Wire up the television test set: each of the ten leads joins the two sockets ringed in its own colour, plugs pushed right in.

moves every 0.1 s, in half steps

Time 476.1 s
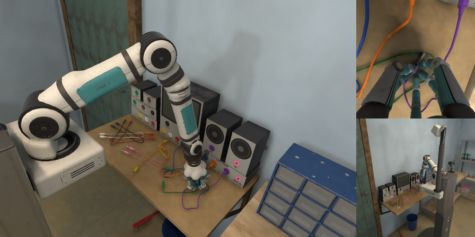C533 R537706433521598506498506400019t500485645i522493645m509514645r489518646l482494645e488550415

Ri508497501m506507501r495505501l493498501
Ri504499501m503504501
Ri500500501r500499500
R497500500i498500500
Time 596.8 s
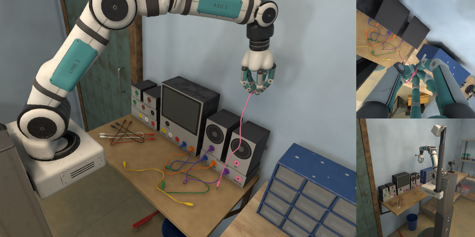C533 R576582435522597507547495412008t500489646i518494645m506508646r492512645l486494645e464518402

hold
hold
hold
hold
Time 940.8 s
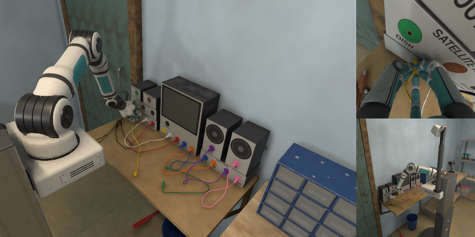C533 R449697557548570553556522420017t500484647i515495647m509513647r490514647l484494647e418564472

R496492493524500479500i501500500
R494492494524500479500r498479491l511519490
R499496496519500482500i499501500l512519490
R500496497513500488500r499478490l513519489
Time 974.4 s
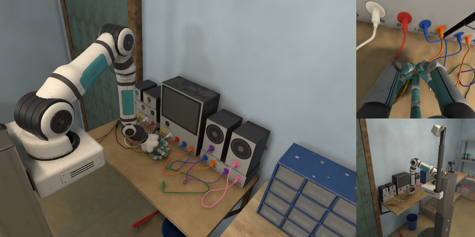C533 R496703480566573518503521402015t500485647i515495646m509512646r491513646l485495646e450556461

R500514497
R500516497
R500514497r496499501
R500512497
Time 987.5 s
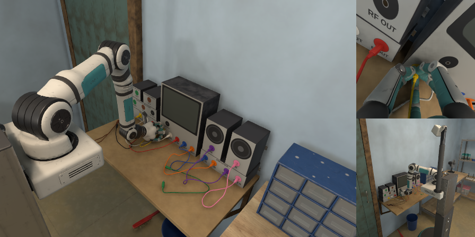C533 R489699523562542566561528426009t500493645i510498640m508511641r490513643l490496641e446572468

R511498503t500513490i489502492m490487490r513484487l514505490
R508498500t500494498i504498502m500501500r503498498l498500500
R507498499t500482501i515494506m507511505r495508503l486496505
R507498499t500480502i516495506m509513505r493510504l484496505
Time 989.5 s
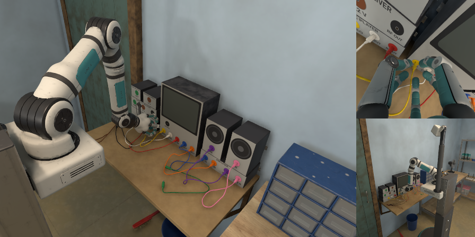C533 R480686516557554561558526423036t500474647i525492647m515521647r485521646l476492646e439551463

hold
R497494497500500503500t500504500i497501500m498497500r502498500l502501501
R493488496497498508500t500507500i494502500m496494500r504495500l506502501
R477486494493494521500t500510500i491503500m494491500r505492500l509503500
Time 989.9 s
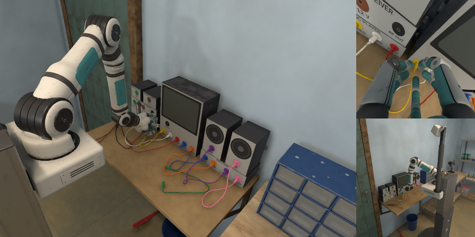C533 R478684516554558561558527423028t500479647i521493647m513518647r487519647l479493647e439549462

R459486489488490531500t500511500i489503500m493491500r506491500l511504500
R441490485479488536500t500505500i494502500m496495500r503495500l506502500
R428498483472484538500t500504499i494502499m497496499r504495499l505502499
R421504484468482536500t500506497i491503495m494491495r506492495l509503495
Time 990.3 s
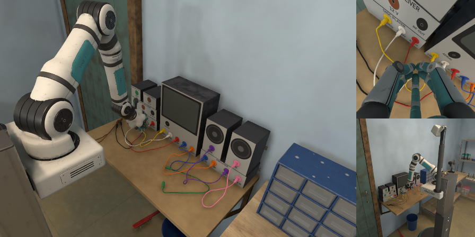C533 R464684513529579553558530424011t500487646i513496647m508511647r492511647l487496647e437537454

R420510483463480533500t500501500i498501500m499499500r501498500l502501500
R420512483458478526500t500503498i495502497m496495497r503496497l506502497
R422514486457478519500t500502499i497501498m498497498r502497498l504501498
R431516489460480513500t500500501i500500501m501500500r500500501l499500500
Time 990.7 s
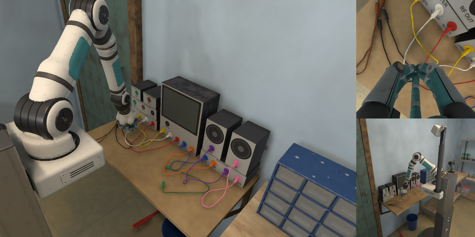C533 R446688510508595529565517426007t500488646i511496646m506509646r493509646l490497646e432534453

R441516490464482509500i501500501r500501501l499500501
R448516492467482506500
R456518492470484506500
R466520494474488505500
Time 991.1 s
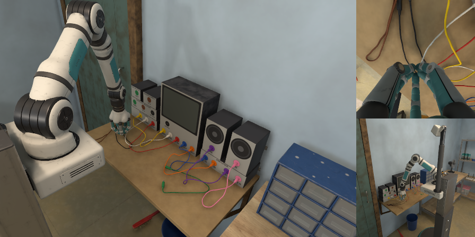C533 R435692507501600506574503432009t500487647i512496647m508510647r493511647l488496647e427538457

R482516495484494504500
R493508496493498501500
hold
R500500497
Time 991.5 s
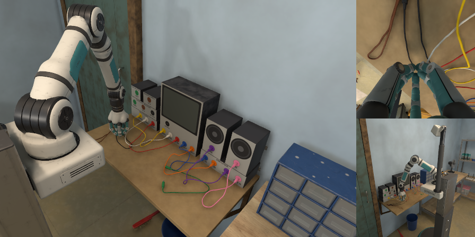C533 R433694507500600500575500434009t500487647i512496647m508510647r493511647l488496647e426541460

hold
hold
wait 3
R499500504
R497504511
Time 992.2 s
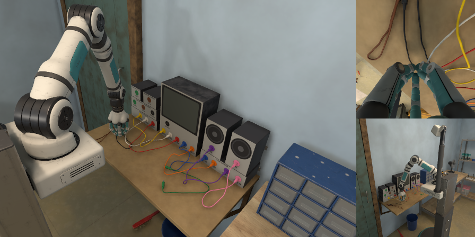C533 R433695508500600500575500434009t500487647i512496647m508510647r493511647l488496647e426542460

R497510517500498500500
R498514518
R498518516
R498522513
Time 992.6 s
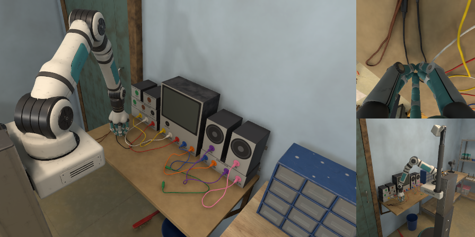C533 R433698512500600500575500434009t500487647i512496647m508510647r493511647l488496647e426546463

R498528507
R499532504
R500526500
R500518497
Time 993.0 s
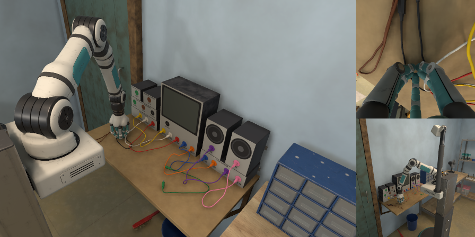C533 R432705514500600500575500434009t500487647i512496647m508510647r493511647l488496647e426552466

R501510499
R500508497
R500504497
hold
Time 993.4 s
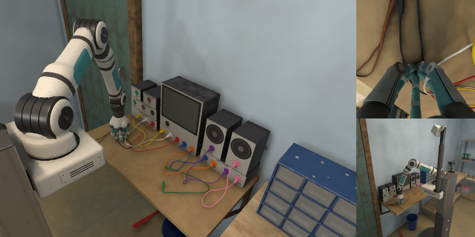C533 R433707514500600500575500434009t500488647i512496647m508510647r493511647l488497647e426554467

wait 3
R500500494t500500499l501499499
R502500490
R505498479r500499500
R505498468
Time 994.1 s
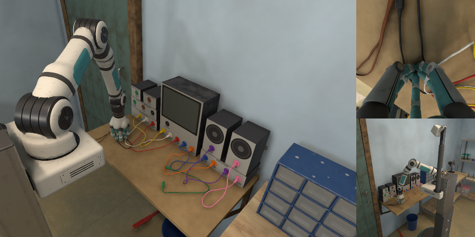C533 R433707512500600500575500434010t500487646i512496647m508510647r493510647l488496647e426553467

R505498459t500501500
R505498456
R505498456l500501500
R505498453
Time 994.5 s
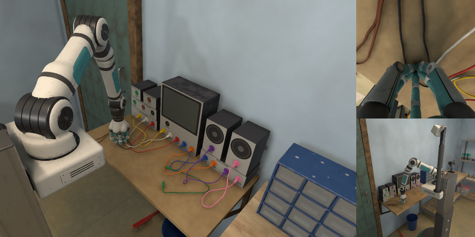C533 R434707503500600500575500434009t500487647i512496647m508510647r493510647l488496647e428550465

R505498453
R505498453
R505500453
R504500455
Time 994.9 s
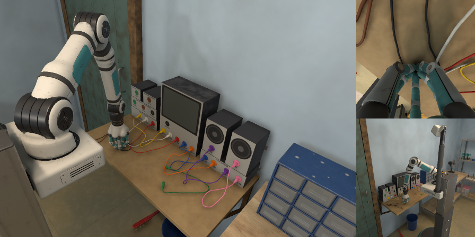C533 R435707493500600500575500434009t500487647i512496647m508510647r493510647l488496647e429547463

R505498453
R505498453l500501500
R507498455
R506500458
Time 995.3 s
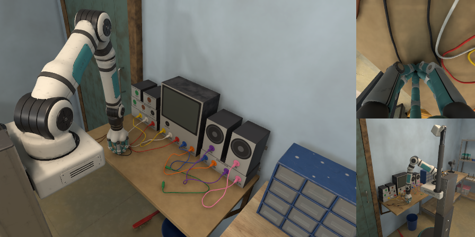C533 R437707484500600500575500434009t500487647i512496647m508510647r493510647l488496647e432545461

R505500465
R503498472
R503498480
hold
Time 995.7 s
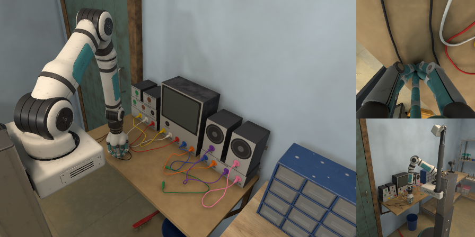C533 R437707478500600500575500434009t500487647i512496647m508510647r493510647l488496647e433544460

R501498496
hold
hold
hold
R500496497
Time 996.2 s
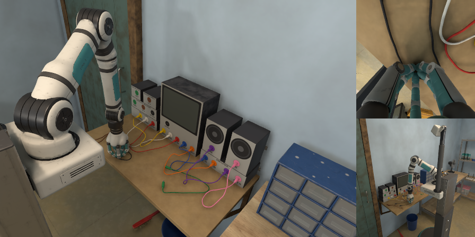C533 R438707478500600500575500434009t500487647i512496647m508510647r493510647l488496647e433544460

R500490497
R500480497
R500470500503498500500t500499500i501500500m501501500r499501500l499499500
R510462516510496499500t500497500i503499500m502503500r498503500l497499500
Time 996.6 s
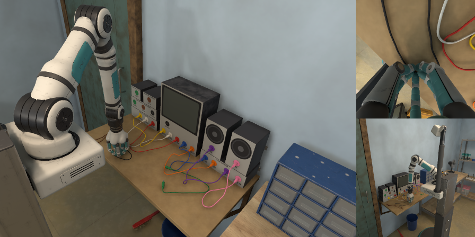C533 R438703478500600501576500435010t500487647i512496647m508510647r492510647l488496647e433540458

R521460533520490495500
R519462548528478489500m501502500
R512466558536466488500
R500474561537462489500
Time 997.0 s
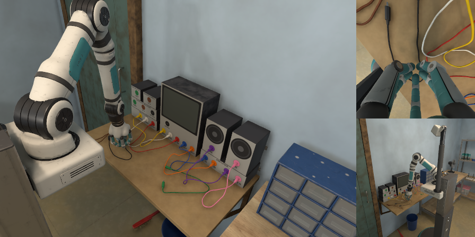C533 R441695489505598522585507448015t500485647i515495647m509513647r491513647l485495647e432535453

R493484559538460491500
R488492559540460495500
R485496559538460499500
R485502556540462504500
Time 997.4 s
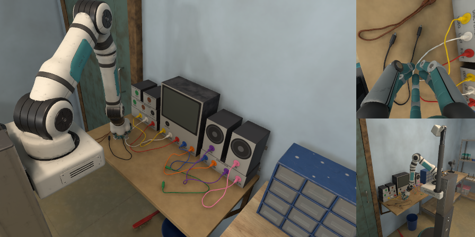C533 R438693504498587549597514480016t500485647i515495647m509513647r491513647l485495647e435538455

R485508553539466506500
R488514542532472508500
R491518531527478508500
R495516515517486506500
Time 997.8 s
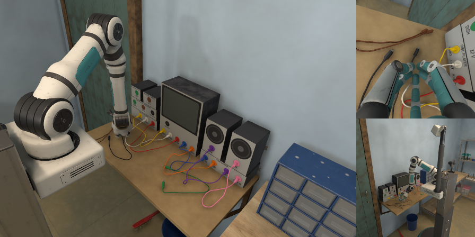C533 R435695515481572567598521506016t500485647i515495647m509513647r491513647l485495647e442549460

R500512503507494504500
R500504497504498501500
hold
hold
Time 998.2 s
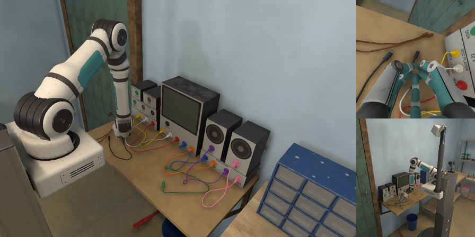C533 R435697515478569569597522509016t500485647i515495647m509513647r491513647l485495647e444552461

hold
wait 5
R496498510
R491500520
R490502524
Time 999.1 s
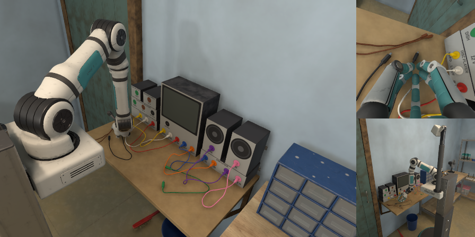C533 R434697518478569569597522510016t500485647i515495647m509513647r491513647l485495647e443552462

R490502527
R488502528
R488504528
R490506527499500501500
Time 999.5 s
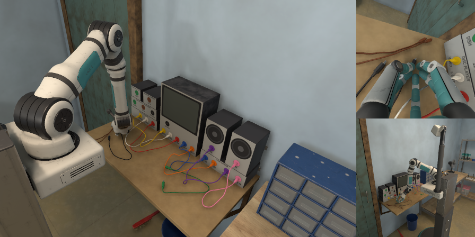C533 R431698524478569568597522509016t500485647i515495647m509513647r491513647l485495647e440554464

R490506527
R493508521
R494510517
R494510511
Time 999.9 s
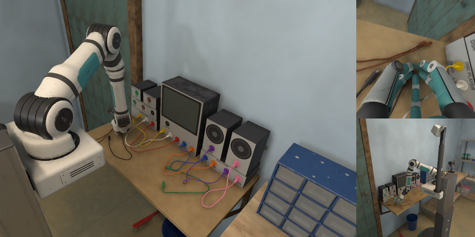C533 R429701530477570568597523509016t500485647i515495647m509513647r491513647l485495647e437557466

R496510504
R499514499
R501514499
R501514499
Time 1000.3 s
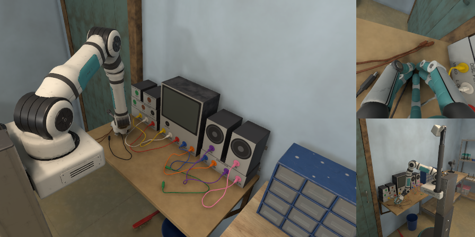C533 R429704531477570568597523509016t500485647i515495647m509513647r492514647l486494646e437560467

R500514497r499499500
R500512497r497498500
R500512497l497504501
Rr494499501l495504502
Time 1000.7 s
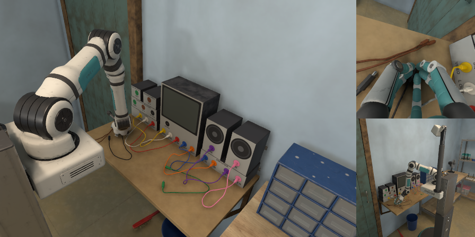C533 R429706531477569568597522509014t500484647i515495647m510513647r496513645l489492645e438562468

Rr493500502
Rr492500502l494505502
Rr491500503l493505502
Rr491500503l493506502
R499508496r490499503
R499510496r489499503l493507503
Rl492508503
R499510496r488499503
Rr487498503l491509503
hold
Rr486498503l490510503
Rr485498503l490511503
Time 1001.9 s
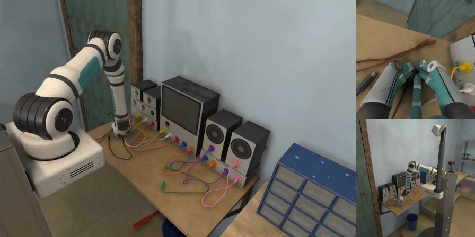C533 R429706531477569568597522510015t500484647i515495647m510513647r495514646l488492646e437563468

Rr484498503l489511503
R499504496r484497503l489512503
R499498496r483497503l488512503
R500490494r483496502l489513502
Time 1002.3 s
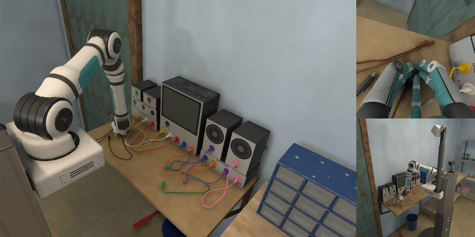C533 R429705531477569568597522509018t500484647i515495647m510513647r490516648l483494648e437562468

R500480494r485495501
R500468486500504500500r488493500
R499454479500508500500r493491498l499511498
R505438470500514500500r497489496l504511496
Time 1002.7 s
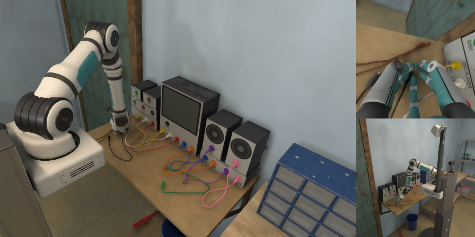C533 R429697529480570569597522505024t500484647i515495647m510513647r479518651l472497651e436555465

R512434461501522501500r500487495l508511495
R522442454501528501500r502485494l510511494
R533454451501532499500r503485493l512511493
R542464448501536499500r505484493l513510493
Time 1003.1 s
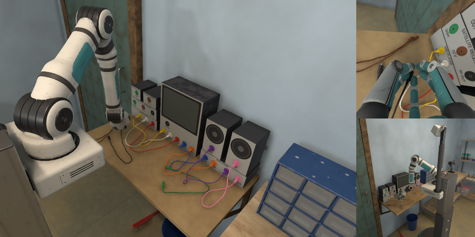C533 R435685519496569572596523484022t500484647i515495647m510513647r483517649l476496649e434542459

R548472449500536500500r506484492l514510492
R552480450500536500500r506484492l514509492
R555484453500536500500r505484492l514510492
R557488456500536500500r504484493
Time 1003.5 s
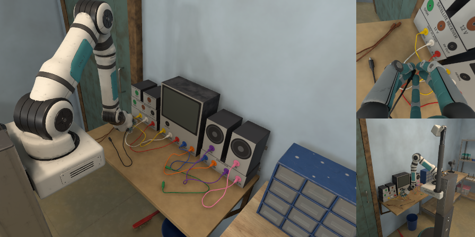C533 R448681508515569571588523458017t500484647i515495647m510513647r490515647l484494647e435537455

R562490460501538499500r502484493l511511493
R567492466501538499500l509512494
R568494473499536499500
R571496484499532499500l508514494
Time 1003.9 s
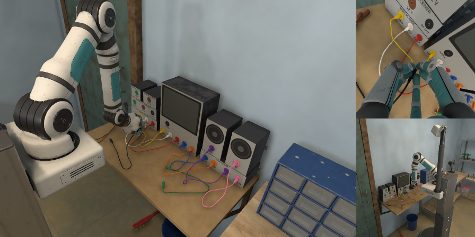C533 R463680502534569564573523436016t500484647i515495647m510513647r493514646l486493646e438535452

R575496497501530499500l507514494
R576498513501528499500r498484494
R574500525500522500500l507515494
R570502535500516500500r497484494l506515494
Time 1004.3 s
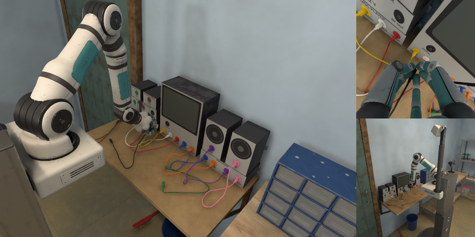C533 R480680506546569557560523423016t500484647i515495647m510513647r493514647l486493646e443537452

R563502539499514499500
R550500538500510497500l506516494
R538500530501506499500r496483493
R522498517
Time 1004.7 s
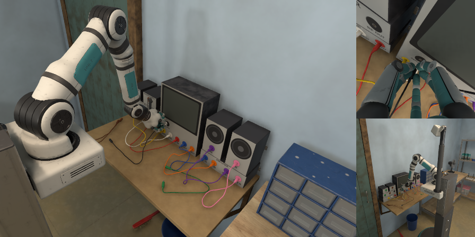C533 R491681514550568553555523420016t500484647i515495647m510513647r492514647l486493647e446540453

R510498507l506517494
R503498500r496483493
Rl506517493
Rr496482493l506517493
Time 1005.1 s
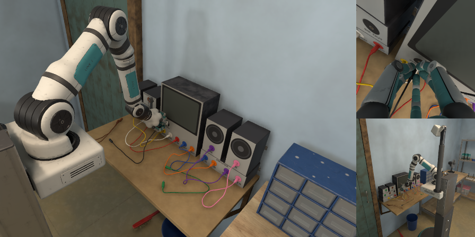C533 R491681515550568553555523420016t500484647i515495647m510513647r492514647l485494647e447541453

hold
Rr496482492
Rr496481492
Rl507518492
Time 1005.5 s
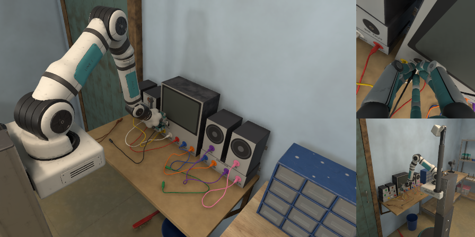C533 R491681515550568553555523420016t500484647i515495647m510513647r491514647l485494647e447541453

Rr496481492
hold
hold
R503500497507500493500r496480491
